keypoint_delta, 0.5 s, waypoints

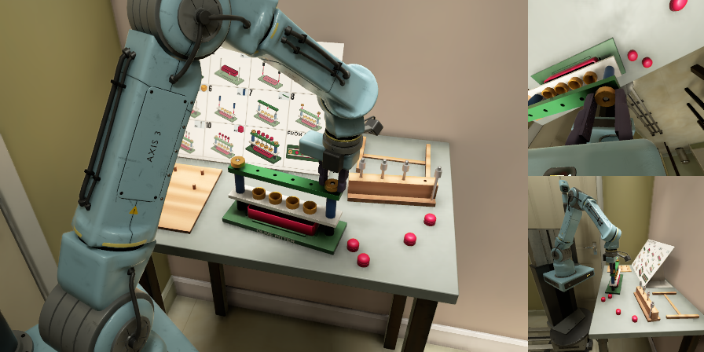R 121 587 719, 0 100 0, 83 0 -56, 27. Base. Camera 736, -2 62 79, 100 3 0

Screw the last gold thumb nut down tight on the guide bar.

R498501497525500489474500512 B500500499
